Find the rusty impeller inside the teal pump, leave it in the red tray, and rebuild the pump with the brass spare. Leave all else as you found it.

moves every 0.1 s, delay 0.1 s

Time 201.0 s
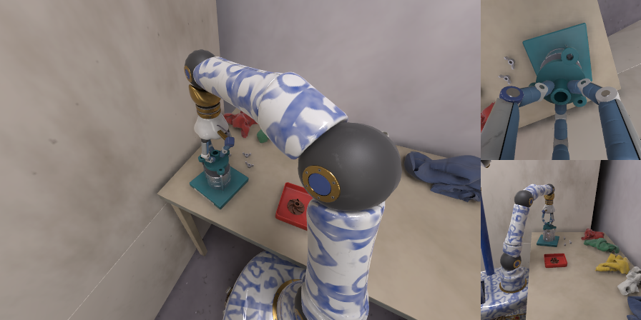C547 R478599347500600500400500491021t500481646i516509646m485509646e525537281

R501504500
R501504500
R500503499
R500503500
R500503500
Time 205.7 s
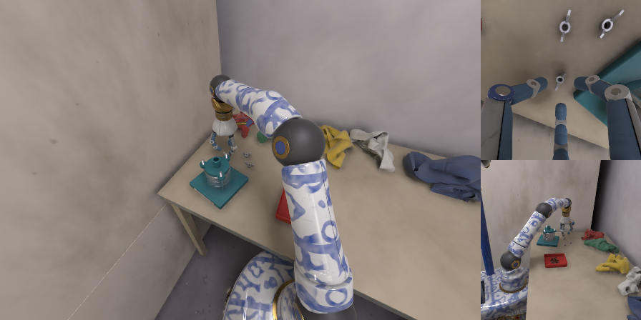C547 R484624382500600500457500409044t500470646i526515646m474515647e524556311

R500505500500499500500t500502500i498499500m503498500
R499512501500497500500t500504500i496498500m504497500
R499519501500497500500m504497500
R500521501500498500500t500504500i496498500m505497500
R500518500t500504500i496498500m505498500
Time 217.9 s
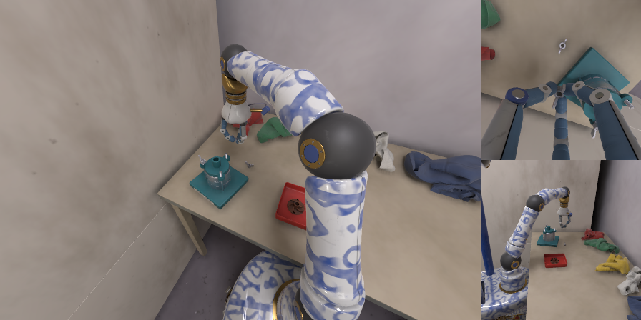C547 R493599366500600501443501418010t500486647i509505645m488508646e529541292

R480501472499508500500t500508496i495495497m506493496
R486508480500505500500
R494511490t500509496m506492496
R498508497i495495497
hold
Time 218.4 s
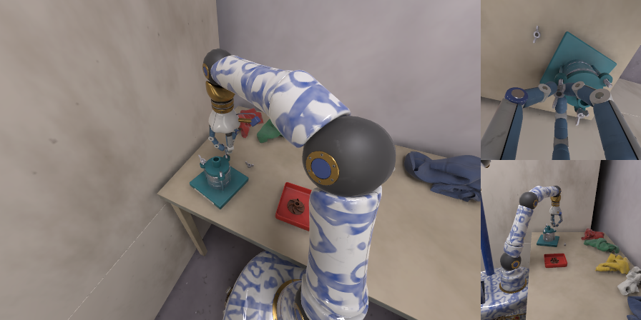C547 R486602356501600500435501424011t500485647i509505646m487507646e528539286

hold
hold
R501501500
R500503500
R500504500
R500504500i496495498
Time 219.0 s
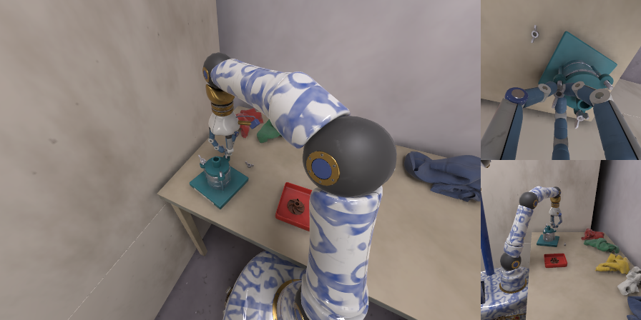C547 R486603356500600500435500424011t500485647i509505646m487507646e528539286

R500504500
R500505500
R500505500
R500505500
R500504500t500510495i496495497m506492496
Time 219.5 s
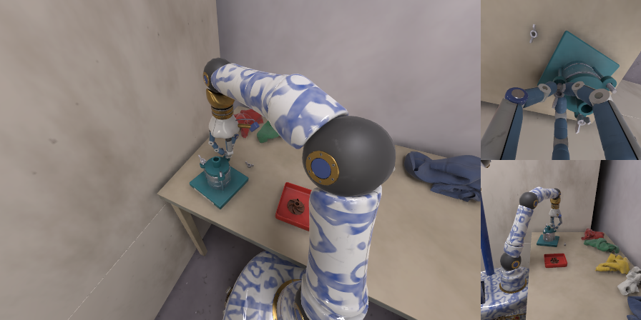C547 R486605356500600500435500424011t500485647i510505646m487507646e528539286

R501504500
R501503500
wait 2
Rt500508497i498496498m505494497
Rt500503499i499499499m502498499
Rt500499500i501500500m499500500
Rt500499500i501500500m499500500
Rt500498500i502500500m498500500
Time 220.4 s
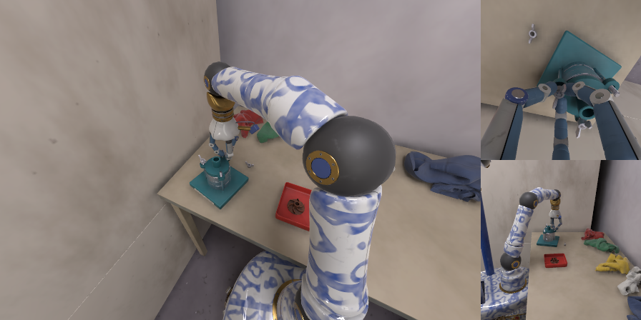C547 R486607356500600500435500424014t500484647i510507646m486509647e529539286

Rt500497500i503501500m498501500
Rt500494500i507503500m495502500
R500498500t500489500i514507500m489506500
R500491500t500489500i514507500m487507500
R500483500i510506500m492505500
R501473500m497501500
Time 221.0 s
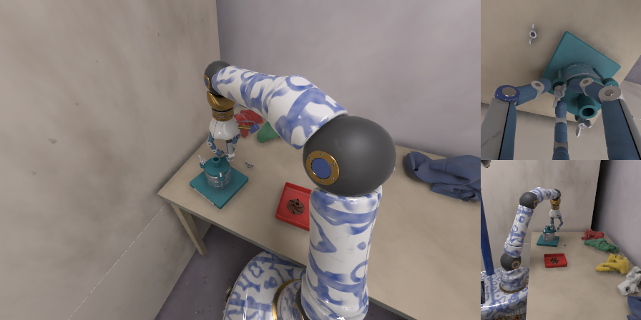C547 R486604356500600500435501424040t500472647i523513646m475515647e529539286

R502466501
R506468504500498500500
R511475506m501500500
R516485509499498500500
R520493511499497500500
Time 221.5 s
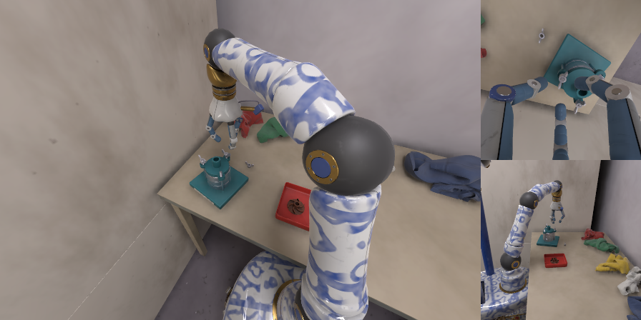C547 R489590357500600500437500423045t500470647i526515646m474515646e529539287

R521503513500497500500
R521511512500497500500
R518521511500496500500
R516530510500496500500
R515540508500495499500
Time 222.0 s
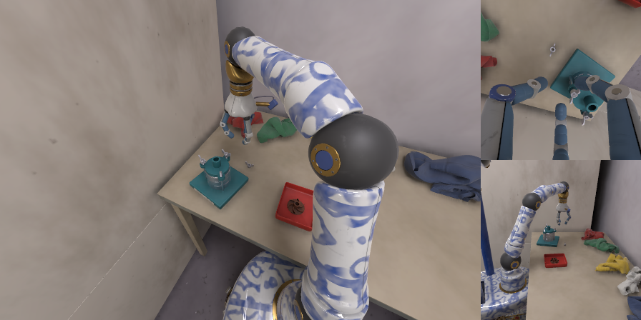C547 R500595363500600500442499419044t500470647i526515646m474515646e533540289

R513548507501495499500
R511550507501495500500
R509546505500496500500
R507535503500497500500
R504523502
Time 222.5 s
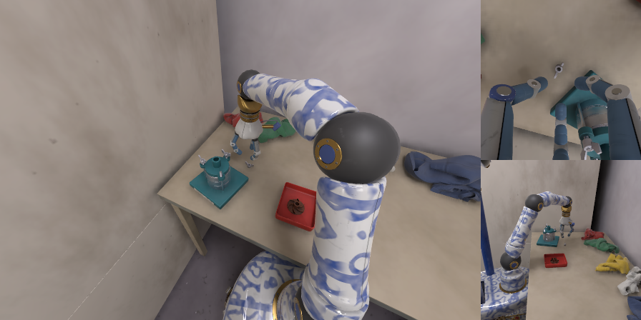C547 R506620367500600499448500414045t500470647i526515646m474515646e535541293

R501511501501499500500
R500504500
hold
hold
R500505501t500503500i498499500m502499500
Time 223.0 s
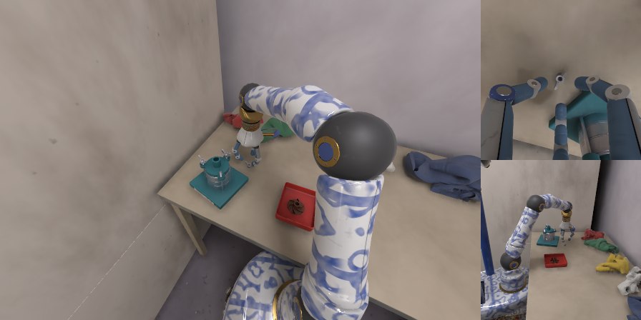C547 R506624367500600500450500414045t500470647i526515646m474515646e535542293

R500512501t500506500i496498500m504498500
R501518501m504498500
R501521501500501500500t500506500i496498500m504498500
R501518501t500506500i496498500m504497500
R500513500t500506500i497498500m504497500
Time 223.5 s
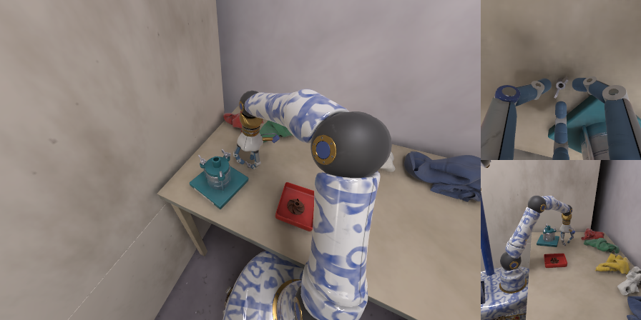C547 R507632367500600500449500414033t500477647i522513646m478513646e535543296

R500506499t500506500i496498500m504497500
Rt500506500i496498500m504498500
Rt500506500i496498500m504498500
Rt500506500i496498500m504498500
Rt500501499i496497500m504497500
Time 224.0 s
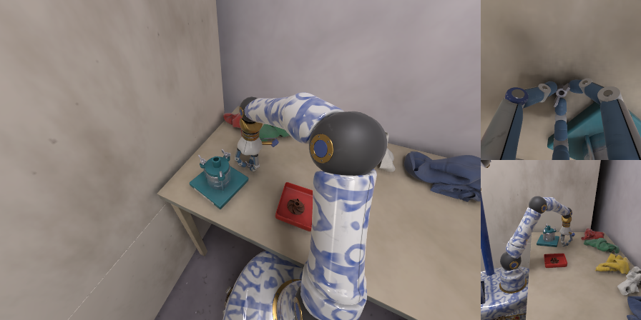C547 R507634367500600500449500414019t500486647i517511646m484510647e535543296

Rt500500499i496497500m500499500
Ri496496500
Ri495496500
Ri495496500
Rt500503498i497498498m504498498
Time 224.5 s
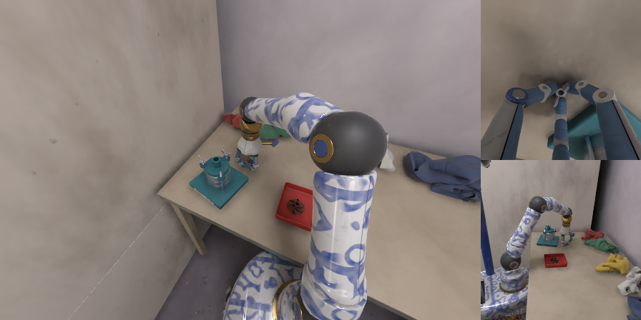C547 R507634367500600500449500414016t500485647i513508648m484509647e535543296

Rt500508496i493495495m509495495
Rt500510496i492494494m511493495
Rm508494496
hold
R500495500m506494496
